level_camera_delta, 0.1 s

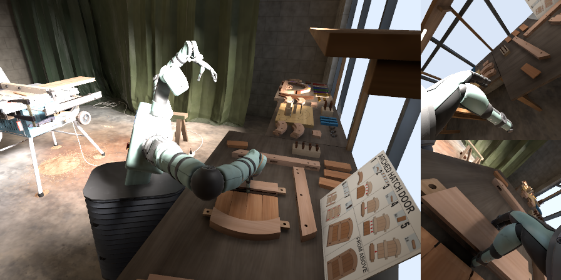R 175 622 860, 0 100 0, 21 0 98, 62, tips 12 -4 105, 18 70 105, 3 70 106. L -18 294 1455, 0 100 0, -100 0 10, 81, tips 13 10 103, 18 -89 104, 3 -90 105. Base. Camera 641, 1 43 90, 100 -1 0

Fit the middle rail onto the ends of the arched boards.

R500500500500500500514t501496499i500510500m500510500 L500500500500500500500 B500500500
